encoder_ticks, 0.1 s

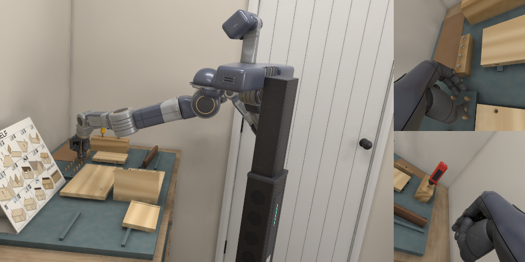R joints 98 38 -67 121 68 -69 -20, 442 -309 256, 40 14 -91, 85 31 42, 0, tips 21 44 80, 18 48 125, 6 44 75, -10 40 66, -22 39 60. L joints 29 71 -87 42 87 -42 -20, 692 209 75, -1 0 -100, -88 47 1, 20, tips 15 -29 124, 24 -64 125, 6 -64 125, -10 -40 66, -21 -39 59. Torso joints 683. Base. Camera -563 1378 678, 48 -84 -25, -85 -52 10
3166,2481,1284,3424,2826,1258,1815,0,21,44,80,18,48,125,6,44,75,-10,40,66,-22,39,60,2381,2852,1057,2529,3038,1566,1815,20,15,-29,124,24,-64,125,6,-64,125,-10,-40,66,-21,-39,59,683,0,0,2048

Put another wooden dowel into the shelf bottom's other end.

3166,2481,1284,3424,2827,1258,1815,0,22,45,81,17,48,124,6,44,74,-10,40,66,-22,38,61,2376,2846,1059,2517,3037,1572,1810,20,15,-29,124,24,-65,125,6,-64,126,-10,-40,67,-21,-39,59,683,0,0,2048
